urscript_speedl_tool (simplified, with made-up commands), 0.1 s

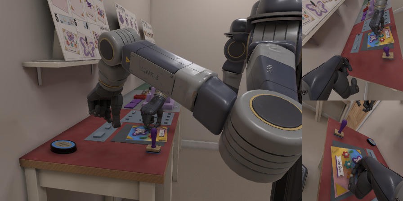R 13 320 877, 0 100 0, -71 0 -71, 1, tips 17 34 107, 19 55 109, 7 44 67, -10 42 60, -21 41 54. L -104 196 558, 0 100 0, 49 0 -87, 12, tips 18 -28 107, 17 -67 108, 6 -43 74, -10 -40 66, -22 -39 59. Base. Camera 1144, 0 22 98, 100 -1 0

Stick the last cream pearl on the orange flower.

right: speedl(in_tool([0.000, 0.000, -0.030, 0.00, 0.00, 0.00]), a=5)
right: rq_move(251)
right: set_thumb([0.000, -0.020, 0.000])
right: set_index([0.000, 0.020, 0.001])
right: set_middle([0.000, 0.000, 0.000])
right: set_ring([0.000, 0.000, 0.000])
right: set_little([0.000, 0.000, 0.000])
left: speedl(in_tool([0.000, 0.000, 0.000, 0.00, 0.00, 0.00]), a=5)
left: rq_move(222)
left: set_thumb([0.000, 0.000, 0.000])
left: set_index([0.000, 0.000, 0.000])
left: set_middle([0.000, 0.000, 0.000])
left: set_ring([0.000, 0.000, 0.000])
left: set_little([0.000, 0.000, 0.000])
set_base([0.000, 0.000, 0.00])
